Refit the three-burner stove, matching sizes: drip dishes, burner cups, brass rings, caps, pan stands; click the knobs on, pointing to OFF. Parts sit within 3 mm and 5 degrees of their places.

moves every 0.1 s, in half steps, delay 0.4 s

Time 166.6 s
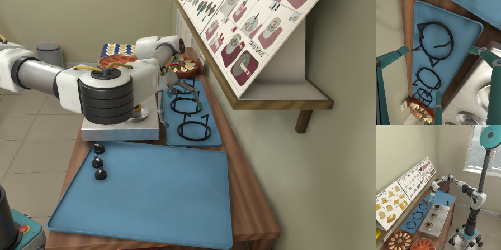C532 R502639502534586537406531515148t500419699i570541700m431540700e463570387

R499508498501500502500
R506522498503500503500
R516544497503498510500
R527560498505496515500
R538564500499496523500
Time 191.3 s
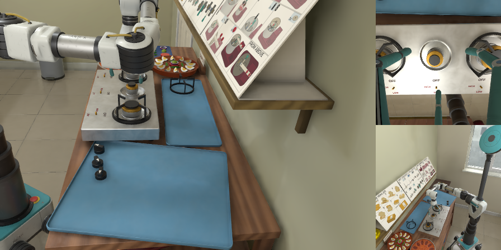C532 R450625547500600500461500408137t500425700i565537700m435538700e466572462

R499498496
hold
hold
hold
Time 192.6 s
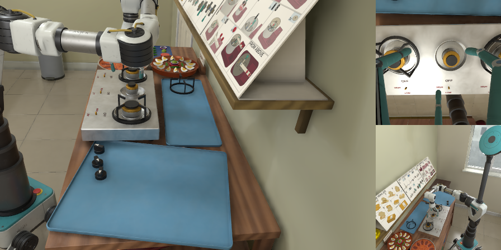C532 R449625557500600500461500408137t500425700i565537700m435538700e464572472

R588488579530508469500
R591490582532508469500
R594492583531508471500
R594494585529508474500
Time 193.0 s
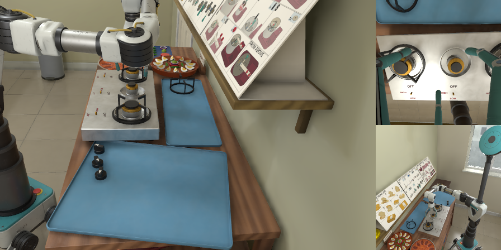C532 R455624562507600507460509409137t500425700i565537700m435538700e464572472

R596498585528508476500
R591514582525508479500
R584532574522508483500e502510520
R572560561517506486500
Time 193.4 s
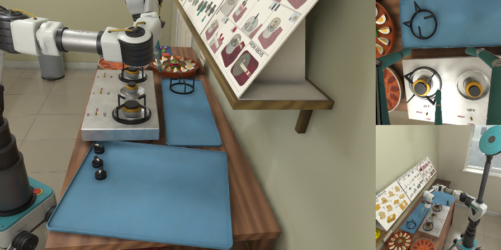C532 R470623576522595522459529414137t500425700i565537700m435538700e465572474

R559582548513506489500
R545584536
R531570526
R518542515503502497500
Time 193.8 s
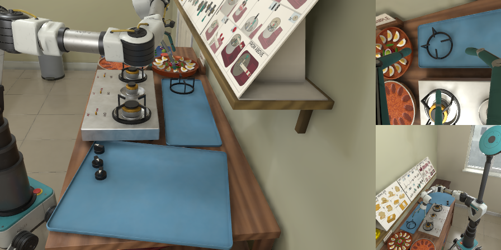C532 R485624589533589532459544420137t500425700i565537700m435538700e465573478

hold
R501506502
hold
hold
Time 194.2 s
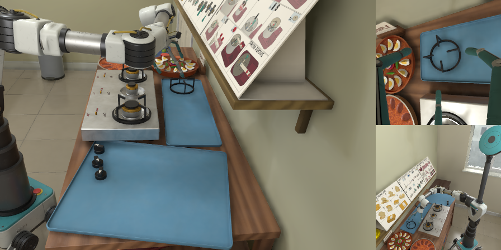C532 R494636596538585536459550424137t500425700i565537700m435538700e465576481

hold
hold
hold
hold
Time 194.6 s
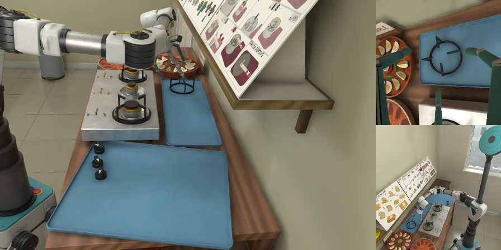C532 R496639597539585536459551424137t500425700i565537700m435538700e465577482

R496496499
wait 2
R498508501503500501500
R503524501
R509546501504498505500
R516564503504498507500
R523574505502496514500
R530574507496496520500
R533564512486496528500
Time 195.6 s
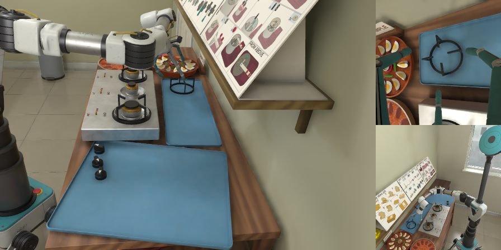C532 R495640598538585537459551425137t500425700i565537700m435538700e465578481

R533550517477498533500
R527534519467498536500
R521524519462500533500
R515518520458500532500
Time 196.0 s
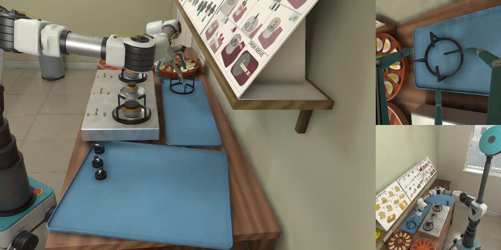C532 R498651598532587538457549424137t500425700i565537700m435538700e465581482

R512516519457500529500
R509514516463500522500
R506510511469500516500
R501506504482500510500
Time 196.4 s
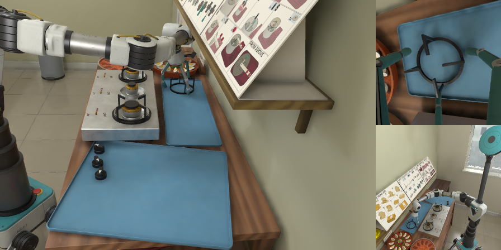C532 R503659600516596525451529418137t500425700i565537700m435538700e464584497

hold
hold
Rt500502500i497498500m501499500
Rt500507500i492496500m506496500
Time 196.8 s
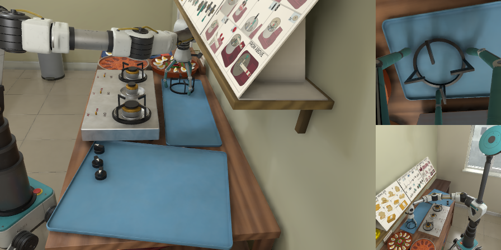C532 R504662602502600504448505415138t500425700i566539699m435538700e459583520

Rt500511500i489494500m509494500
R497498499t500510500i491494500m510494500
Rt500504500i499499501m504498500
Rt500500499i498498501m501500500
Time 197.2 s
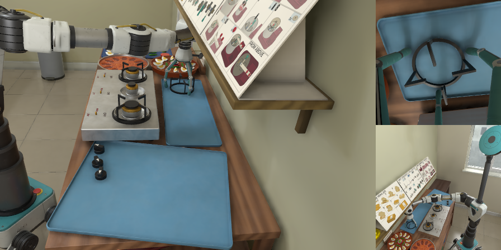C532 R504662602500600500448500414138t500425700i565538699m435538700e457583525

Rt500512500i483489501m515491501
Rt500525499i466480498m531481498
Rt500535498i455473495m543475495
hold
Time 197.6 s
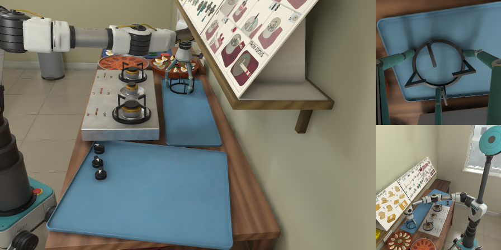C532 R504662602500600500448500414122t500433700i559535699m442534699e457583525

Rt500532498i458475495m540477495
R493496498506500498500t500529499i461476496m537478496
R488492495513500496500t500527499i464477497m535479497
R480484490525500494500t500525500i466478498m532480498
R472478486535500491500t500524500i467480498m530481498
R465474484540500487500t500524500i468481498m529482498
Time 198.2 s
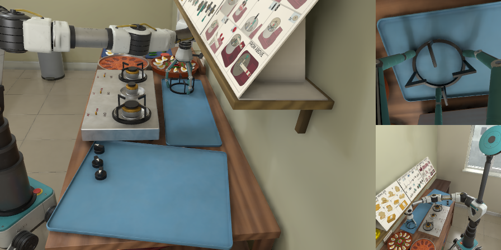C532 R504662602500600500448500414118t500436699i557534699m444533699e457583525

R459472484543500484500t500525500i466480498m531481498
R458472486541502478500t500526499i464479497m532481497
R458470486541502476500
R457466489537502471500
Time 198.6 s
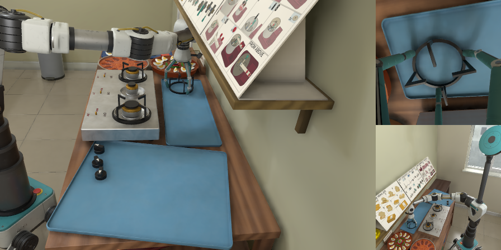C532 R503661602503600509449509415118t500435699i558534699m444533699e461584514

R457456489533502471500i466479498m532481498
R459444490523502472500t500524500i467479498m531481498e500478435
R464432493514502477500i468479498m530482498e500476460
R473434496505502484500e501476483
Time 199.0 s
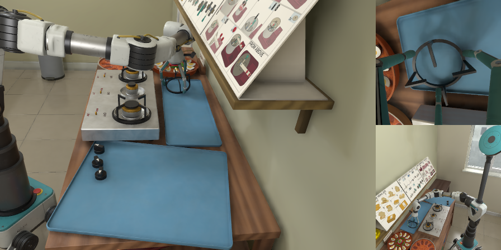C532 R498657601513595530450532419118t500435699i557534699m444533699e465584493

R480446498
R489462497501502496500
hold
hold
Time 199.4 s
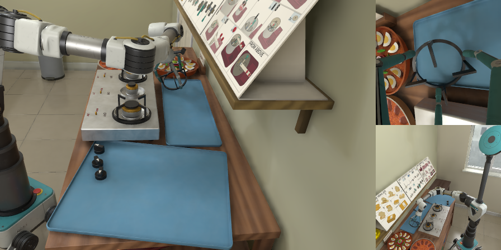C532 R494649600527586542456550426118t500436699i557534699m444533699e465581481

hold
hold
R494478495497498499500
R488458489494494500500
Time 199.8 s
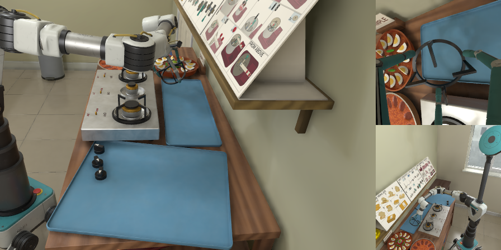C532 R492643600531585543457553427118t500436699i558534699m444533699e465579479

R474430472485488500500
R458410453479480500500
R443410432472474503500
R432420419468468504500
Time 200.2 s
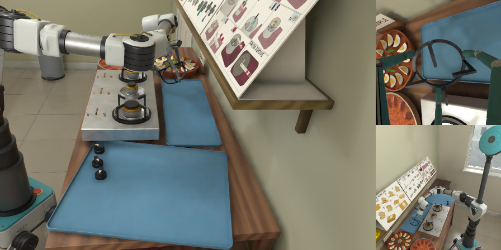C532 R492642600531585543457553426118t500436699i558534699m444533699e465579479

R425442410464464507500
R422458407465462509500
R420476406465462509500
R421486403466462511500
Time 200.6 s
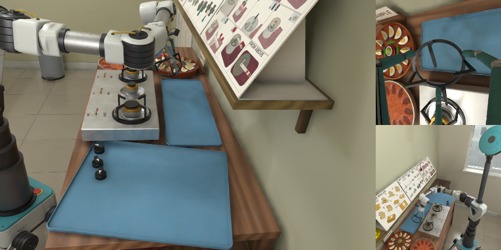C532 R486630592527589536465544417118t500436699i558534699m444533699e465576478

R421496403466460513500
R421502403467460515500
R421506403469460514500
R425510409471462515500
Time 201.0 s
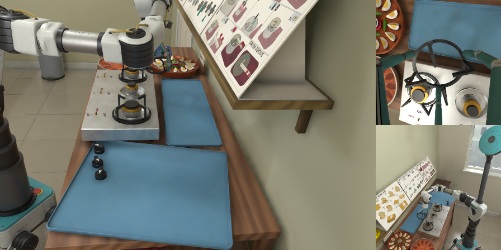C532 R474625578517596524481527406118t500435699i558534699m444533699e465573474

R435508422475468514500
R449508439481474512500
R467504462488484508500
R481500479
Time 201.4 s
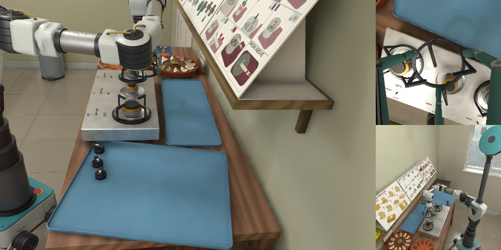C532 R462626562507599510500510401118t500435699i558534699m444533699e464573469

hold
Ri468478498m531482498
hold
hold
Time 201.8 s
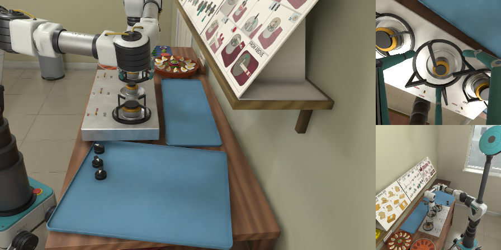C532 R454628552501600501513501401118t500435699i558534699m444533699e463573465

R491500492500498500500t501526500i466478497m531481498
R486508483
R482524476
R479540473500498500500i465478497m533481497
R483554478t501527499m533480497
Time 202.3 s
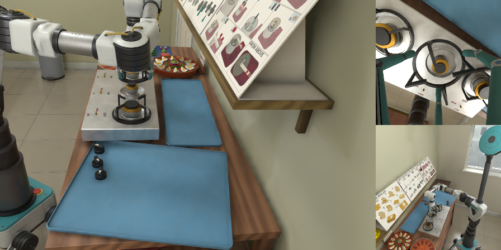C532 R453628552500600500514500401118t500435699i558534699m444533700e463573465

R488560487
R494560494
R495554497500498500500
R497544499t501526500i467479498m532481498
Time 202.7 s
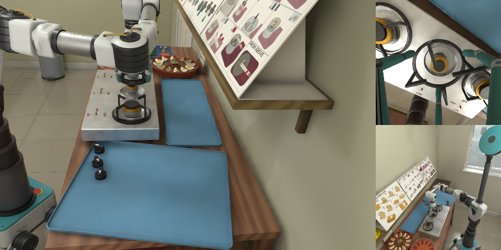C532 R452631549500600500515500401118t500435699i558534699m444533700e462573462

R497534499
R497524499500500500500
R497516499t501527500i465478497
Rt501528499m533480497
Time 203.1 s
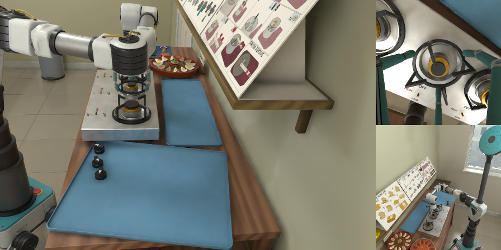C532 R450640547500600500516500401118t500435699i558534699m444533699e462574460

hold
Rt501528499i464477496m534479497
Rt501528500i465477497
Rt501527499i466478497m533480497
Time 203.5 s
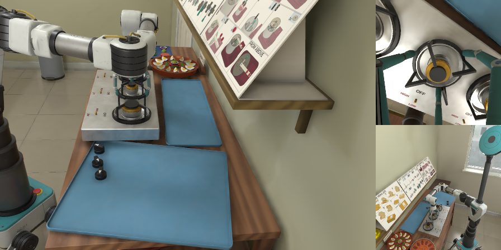C532 R450645547500600500516500401118t500435699i558534699m444533700e462575459

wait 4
R497498499t501526500m532481498
hold
hold
Rt501513500i483489500m516490500
Rt500501500i500500501m501500500
Rt500499500i501501500m499501500
R496496499t500499500i501501500m499501500
R497490499t500498500i501501500m499501500
R497480499t500498500i502501500m498501500
R498462501t500491500i507503500m493503500
R496446501t500493500i505502500
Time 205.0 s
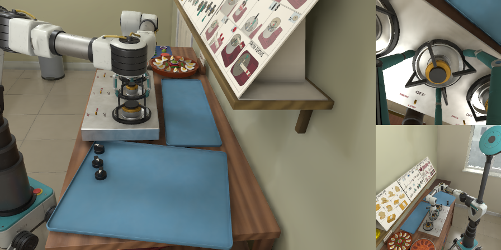C532 R451646547500600500516500401122t500433699i560535699m442534699e462575459

R496436501i502501500
R496430499
R497428499
R497428499t500504500i498498500m503499500e503484503
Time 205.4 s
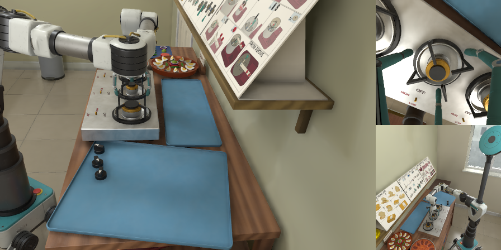C532 R451643547500600500516500401133t500427699i564538699m438536700e462575459

R496438499t500510500i493495500m507496500
R496450499t500514500i489494500m511494500
Rt500514500i489494500m511494500
Rt500513500i489494500m511494500
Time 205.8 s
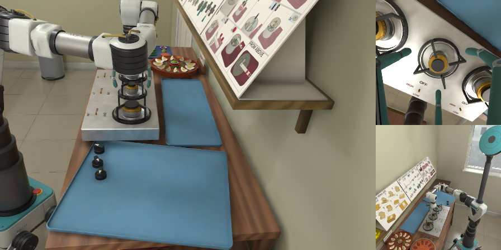C532 R451633547500600500516500401137t500425699i565538699m436537699e462574460

R498492501t500513500i489494500m510494500
Rt500513500i489494500m510494500
Rt500512500i489494500m510494500
Rt500512500i490494500m510494500
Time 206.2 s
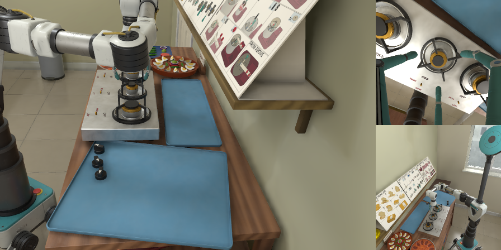C532 R450626547500600500516500401111t500440699i554532699m446531699e462572461

Rt500512500i490494500m510494500
Rt500504500i490494500m510494500
Rt500504500i496497500m504497500 B496503494
Rt500503500i496497500m504497500 B488509480
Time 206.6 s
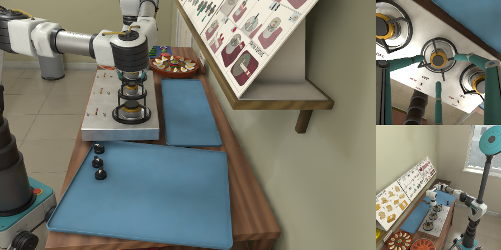C532 R450626547500600500516500401076t500458699i539523699m460523699e462572462

Rt500502500i497498499m503498499 B478517463
Ri499500500m501500500 B469525448
Rt500501500i498499500m502499500 B463530437
Rt500508498i491495498m509495498 B460532432
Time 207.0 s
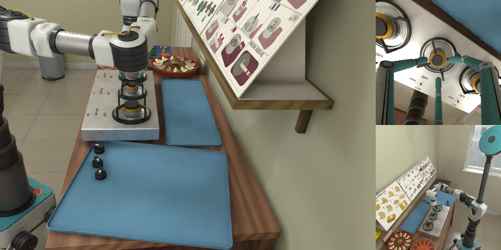C532 R451626546500600500515500401055t500467699i530517699m470517699e462572461

Rt500500501i499500500m501500500 B461531433
Rt500499501i501501501m499501501 B464528440
B472521452
Rt500499500 B481513468
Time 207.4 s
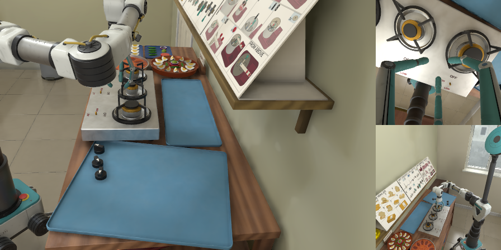C532 R440626518500600500499500400050t500469699i527516699m473516699e442571436

B492505485
hold
hold
hold
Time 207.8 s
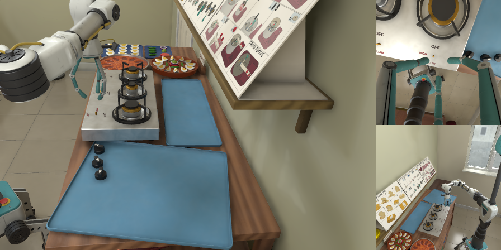C532 R424625492500600500483500401048t500470700i526515700m473516700e411571409

hold
hold
hold
hold
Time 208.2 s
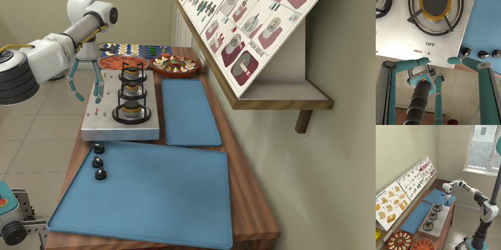C532 R425626489499600500482500402049t500469700i526516700m473516700e406572404

hold
hold
R501498485500496500500
R507498464500492500500
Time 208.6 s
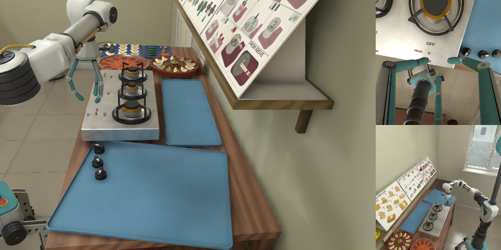C532 R424626489500600500482500402049t500469700i526516700m473516700e407572405

R516496432500486500500
R526496404500480500500
R531498387500476500500
R534502378500474500500
R534512376499474498500
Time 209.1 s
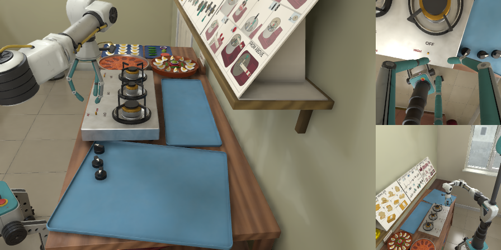C532 R425626488500600500484500401049t500469700i526516700m473516700e406571403

R534524378499474498500
R530542383499474498500
R527562395500476500500e431494449
R522582411500480500500e443498459
